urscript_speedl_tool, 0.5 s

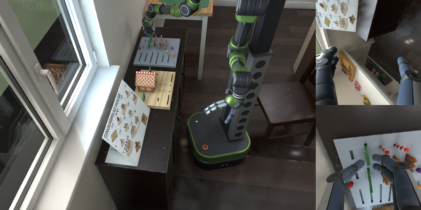R -132 1278 1860, 9 100 -1, 98 -9 -16, 17, tips 0 -17 146, 12 17 147, -12 16 147. L 246 1070 826, -65 73 -21, 74 67 4, 126, tips 0 75 145, 12 -74 147, -12 -74 147. Base. Camera 2161, -4 76 65, 100 5 0

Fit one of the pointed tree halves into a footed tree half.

speedl(in_tool([-0.001, -0.002, 0.006, 0.00, 0.00, 0.00]), a=5) # right
rq_move(238) # right
set_thumb([0.000, 0.009, 0.000]) # right
set_index([0.000, -0.008, 0.000]) # right
set_middle([0.000, -0.010, 0.000]) # right
speedl(in_tool([0.000, 0.000, 0.000, 0.00, 0.00, 0.00]), a=5) # left
rq_move(0) # left
set_thumb([0.000, 0.000, 0.000]) # left
set_index([0.000, 0.000, 0.000]) # left
set_middle([0.000, 0.000, 0.000]) # left
set_base([0.000, 0.000, 0.000])
